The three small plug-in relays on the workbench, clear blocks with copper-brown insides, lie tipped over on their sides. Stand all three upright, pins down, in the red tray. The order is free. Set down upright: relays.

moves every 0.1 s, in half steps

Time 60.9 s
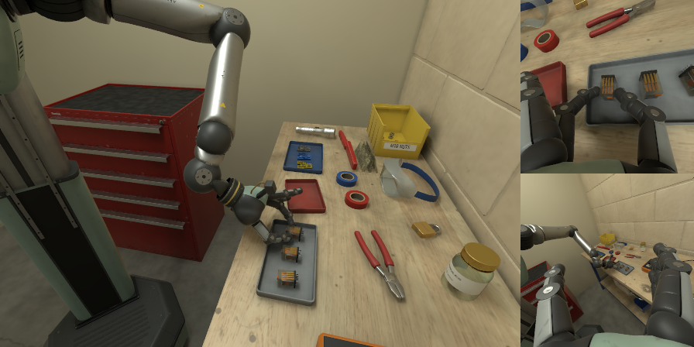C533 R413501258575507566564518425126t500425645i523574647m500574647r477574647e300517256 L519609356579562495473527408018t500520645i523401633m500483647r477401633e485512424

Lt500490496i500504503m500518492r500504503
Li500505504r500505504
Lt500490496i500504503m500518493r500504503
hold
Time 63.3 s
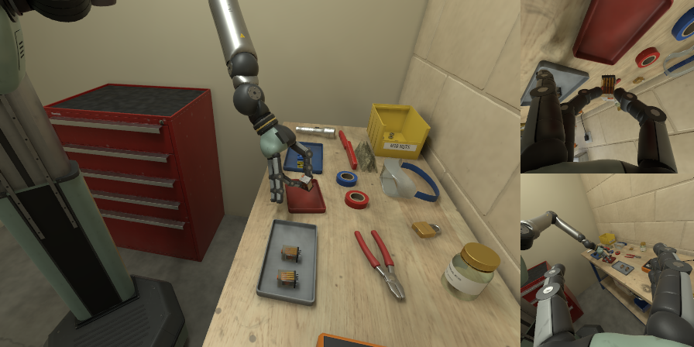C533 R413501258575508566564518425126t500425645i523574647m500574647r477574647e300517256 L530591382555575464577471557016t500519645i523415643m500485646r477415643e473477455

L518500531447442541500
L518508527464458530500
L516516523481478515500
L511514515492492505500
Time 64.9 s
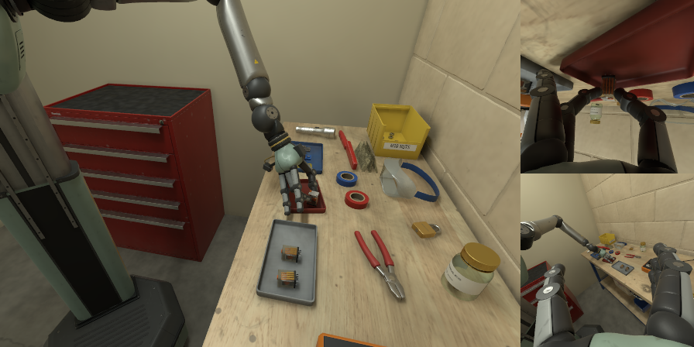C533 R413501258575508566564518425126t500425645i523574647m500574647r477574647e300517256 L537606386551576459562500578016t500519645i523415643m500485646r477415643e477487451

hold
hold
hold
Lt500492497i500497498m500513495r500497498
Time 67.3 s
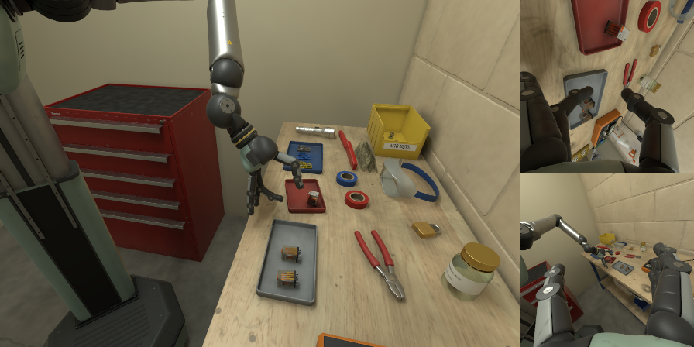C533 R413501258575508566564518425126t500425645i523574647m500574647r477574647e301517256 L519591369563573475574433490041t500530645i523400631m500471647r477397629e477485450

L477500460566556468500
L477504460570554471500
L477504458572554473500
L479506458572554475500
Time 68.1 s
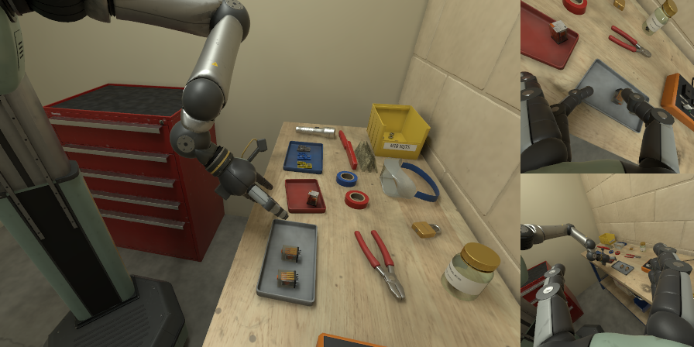C533 R413501258575507566564518425126t500425645i523574647m500574647r477574647e300517256 L512593355573567490521464409041t500530645i523400631m500471647r477398629e485508430

L496500500508504499500e505510478
L496500498508504499500
L496500496510506499500
L496502498510506499500
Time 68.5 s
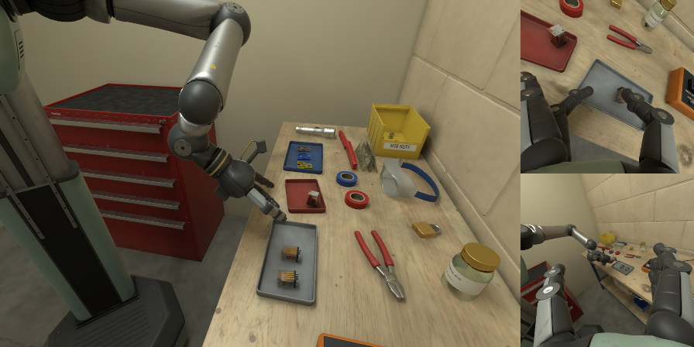C533 R413501258575508566564518425126t500425645i523574647m500574647r477574647e300517256 L512593355574567491516471406041t500530645i523400631m500471647r477398629e485509426

L496500498508504499500
L496498498508504499500
L494498498508506497500
L496500498510506497500
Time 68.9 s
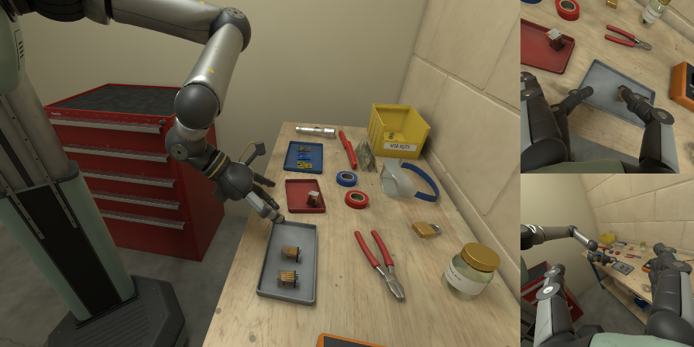C533 R413501258575508566564518425126t500425645i523574647m500574647r477574647e300517256 L511594354574566493511476404041t500530645i523400631m500471647r477398629e486512423

L496500498510506499500
L496500496508506499500
L494500496508506499500
L487504491508506499500e511496455
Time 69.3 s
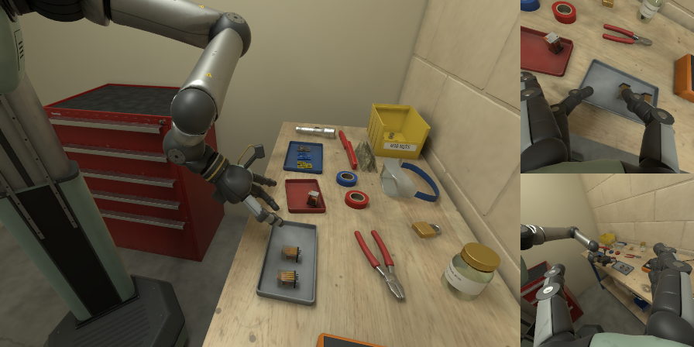C533 R413501258575508566564518425126t500425645i523574647m500574647r477574647e300517256 L511594353574566494507483402041t500530645i523400631m500471647r477398629e486514420

L489504491508506499500e520470435
L498498496510506497500e523450429
L496500498512506499500e517442419
L496498498514506499500e512442413
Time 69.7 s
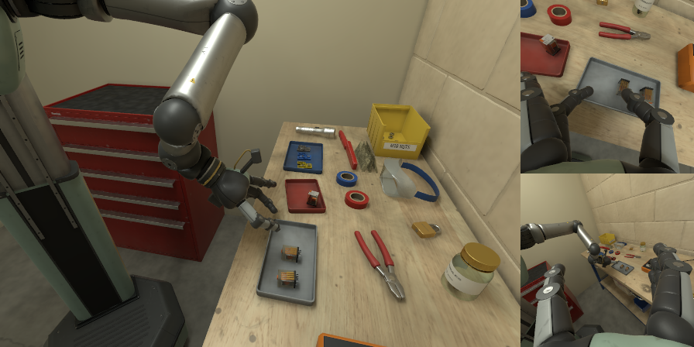C533 R413501258575508566564518425126t500425645i523574647m500574647r477574647e300517256 L510595351575566494501490400041t500530645i523400631m500471647r477398629e490505406

L498498498516506497500e506452414
L496498498516508497500e499464428
L494498496516508497500e498474436
L494500494514508497500e494480439
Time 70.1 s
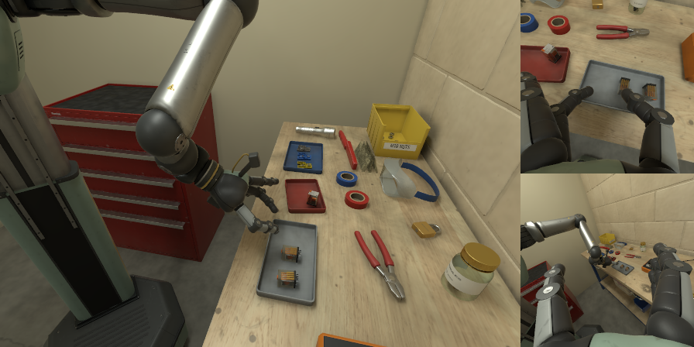C533 R413501258575507566564518425126t500425645i523574647m500574647r477574647e300517256 L509595350577564497495502400041t500530645i523400631m500471647r477398629e490496390

L495502492514508499500e491482447
L495500492514508499500e489486453
L493500491514508497500e489492451
L493500491514508497500e489494453
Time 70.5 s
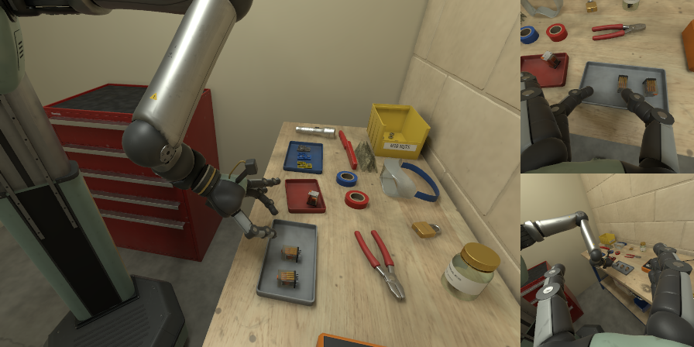C533 R413501258575507566564518425126t500425645i523574647m500574647r477574647e300517256 L509595347577563499488513401041t500530645i523400631m500471647r477398629e489493380

L493502489514508499500e485492455
L495510482512506499500e485496451
L498514474508504499500e487504457
L497512482e492508475
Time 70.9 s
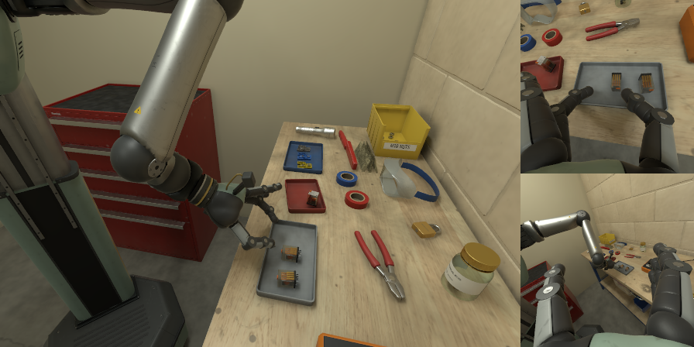C533 R413501258575507566564518425126t500425645i523574647m500574647r477574647e300517256 L508598343578562501484520403041t500530645i523400631m500471647r477398629e486493370

L497506492e497504488
L498502498
hold
hold
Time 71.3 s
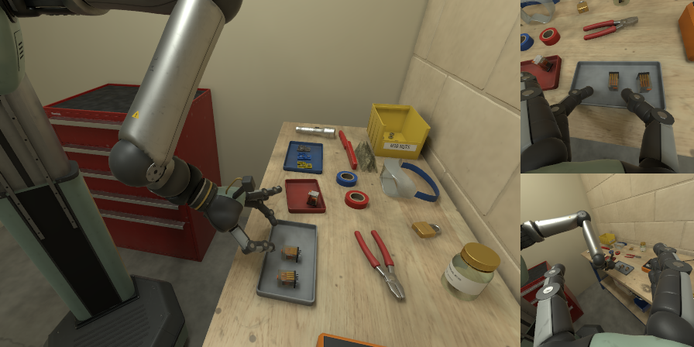C533 R413501258575507566564518425126t500425645i523574647m500574647r477574647e300517256 L508598342578562501485520403041t500530645i523400631m500471647r477398629e485493369

hold
L512518495500504500500t500498500i500498498m500502500
L527538490500506500500t500495500m500505500e507520516
L533544492500506500500t500495500m500505500e508532531
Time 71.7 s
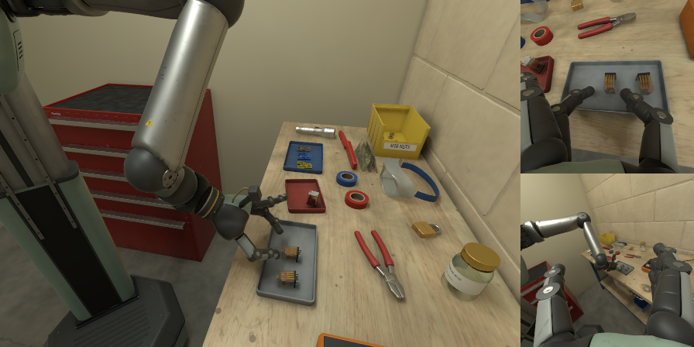C533 R413501258575507566564518425126t500425645i523574647m500574647r477574647e300517256 L512604340578562499482521404036t500528645i523400632m500474647r477398629e485495370

L530538494t500495500m500505500e510530533
L520526497t500495500i500497497m500505500e507522522
L510514499t500495500m500505500e503514512
Lt500495500m500505500
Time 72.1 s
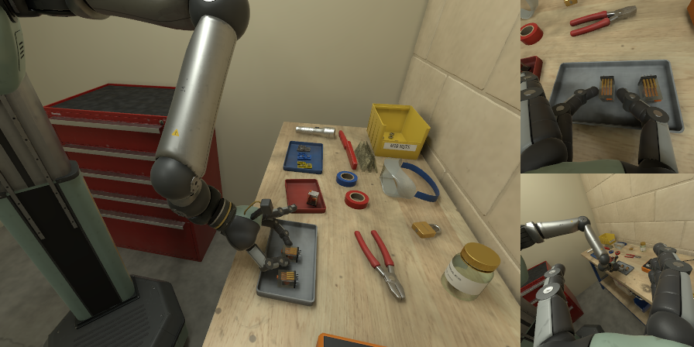C533 R413501258575508566564518425126t500425645i523574647m500574647r477574647e300517256 L516609340578562498481520404024t500522645i523401632m500480647r477398629e487501375

L498498500500502500500t500495500m500505500
Lt500495500m500505500
Lt500495500m500506500
Lt500498499m500505498
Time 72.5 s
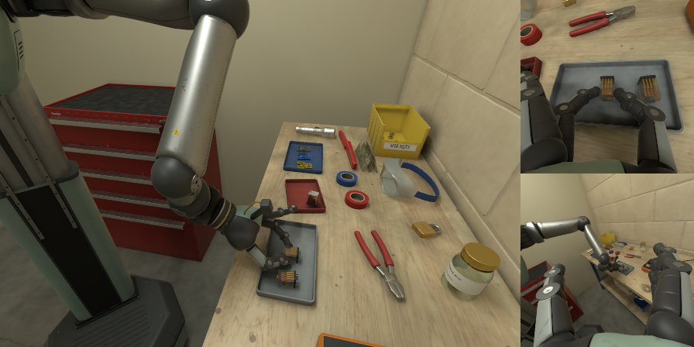C533 R413501258575507566564518425126t500425645i523574647m500574647r477574647e300517256 L516609339578562498480521404018t500519645i523401632m500483648r477398629e487501376

Lt500494497i500499499m500511495r500504503
Lt500490496i500502502m500516493r500506505
L498494502i500505504r500506505
L496478506t500489496i500506504m500516494r500506505e507496516
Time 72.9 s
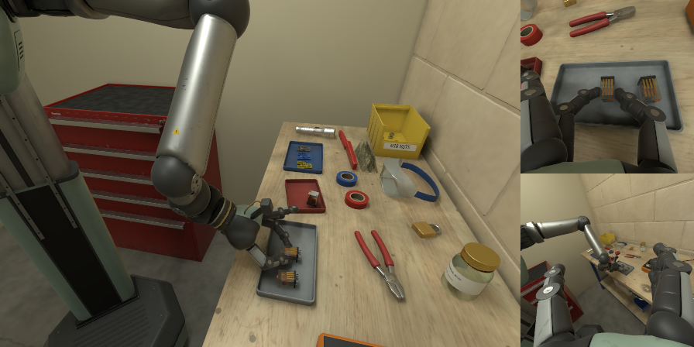C533 R413501258575507566564518425126t500425645i523574647m500574647r477574647e300517256 L516608340578563497480521404016t500519645i523405636m500485646r477403634e487500376

L493458514496498500500i500506504r500506505e513496545
L496442536484490503500i500506504r500507505e518492589
L500436554466480506500i500507504r500507504e518476617
L504448558445466508500i500507504r500506504e513472631
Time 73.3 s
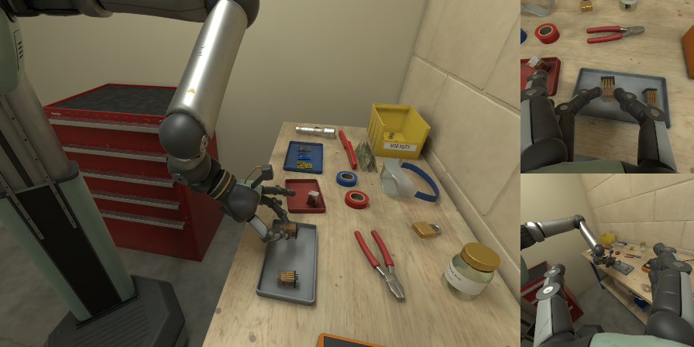C533 R413501258575507566564518425126t500425645i523574647m500574647r477574647e300517256 L516596348576564494491502400016t500519645i523413641m500485646r477412640e491497394

L505466552431454513500r500507504e498484648
L507480547427450515500i500505503r500507504e484494653
L509484545425448517500i500504502r500504502
L507486545427448519500r500503501
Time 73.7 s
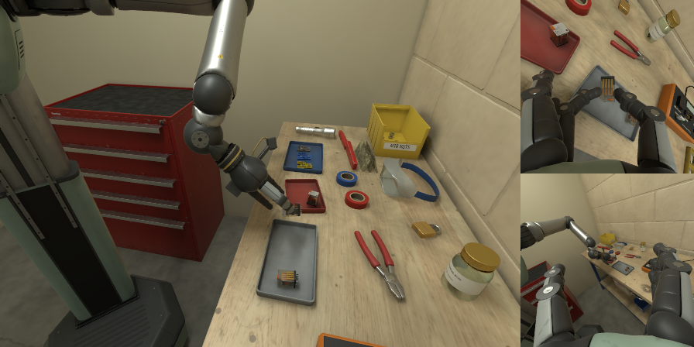C533 R413501258575508566564518425126t500425645i523574647m500574647r477574647e300517256 L518592358572568487531452418016t500518645i523419644m500485646r477418643e488494427

L507488545426448521500
L509492549426446525500i500502501m500515494r500503501
L511494551428444527500
L509496551430444529500
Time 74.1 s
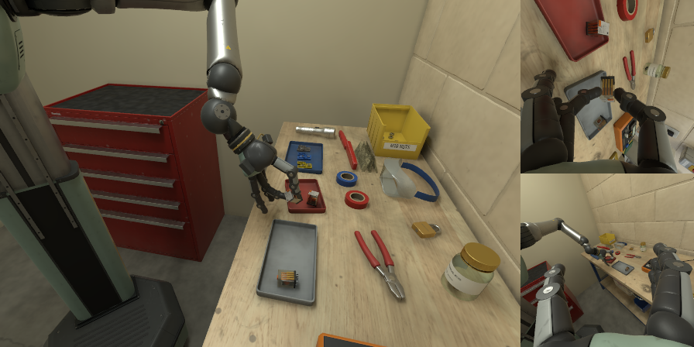C533 R413501258575508566564518425126t500425645i523574647m500574647r477574647e300517256 L521591369566572478567431473016t500518645i523421645m500485646r477421644e477492450

L509498549434444530500
L511498551434442532500
L511498549438444534500
L511498547439444536500
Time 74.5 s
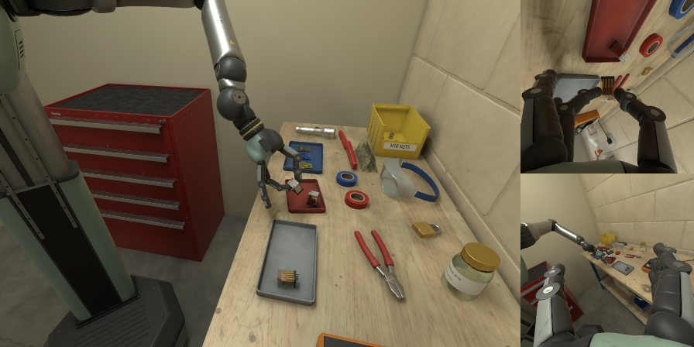C533 R413501258575508566564518425126t500425645i523574647m500574647r477574647e300517256 L524591379559575469580452537016t500518645i523421645m500485646r477421644e467490462

L511500547439440538500e457506541
L512502555441440540500e453512539
L514504561447446539500
L513510551466466526500
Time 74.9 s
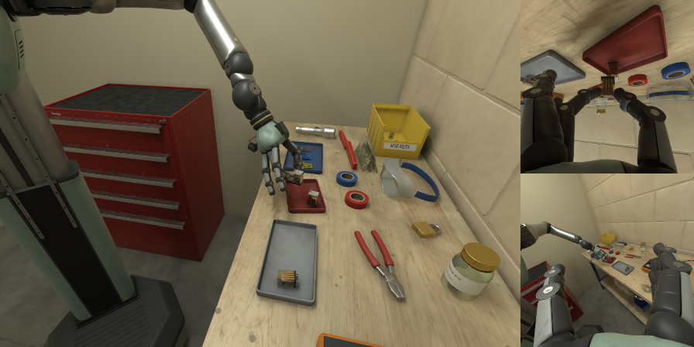C533 R413501258575508566564518425126t500425645i523574647m500574647r477574647e300517256 L527592391552576462562497579016t500518645i523421645m500485646r477421644e457491471

L512516535487486509500
L509514519
L503506508500500500500
L500500504
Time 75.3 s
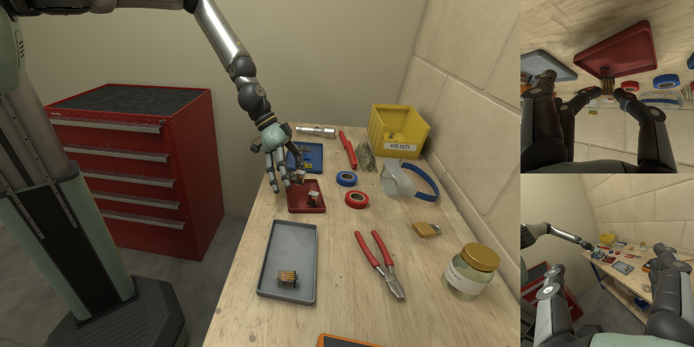C533 R413501258575508566564518425126t500425645i523574647m500574647r477574647e300517256 L529595395552576461559501580016t500518645i523421645m500485646r477421644e456492472

hold
hold
hold
L504520500
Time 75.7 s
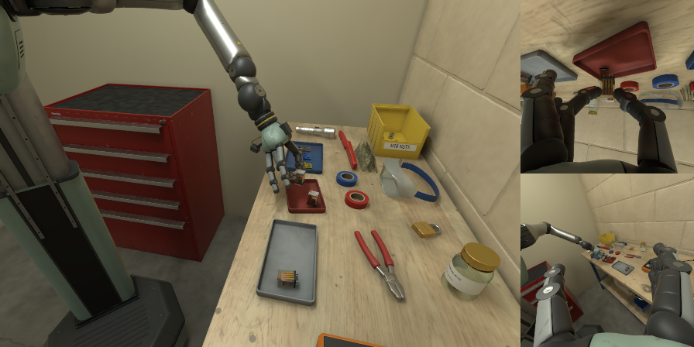C533 R413501258575508566564518425126t500425645i523574647m500574647r477574647e300517256 L529595395552576461559501580016t500518645i523421645m500485646r477421644e456492472

L510540499
L510544497e547500461
L506540496e549490457
L502528498e536492466
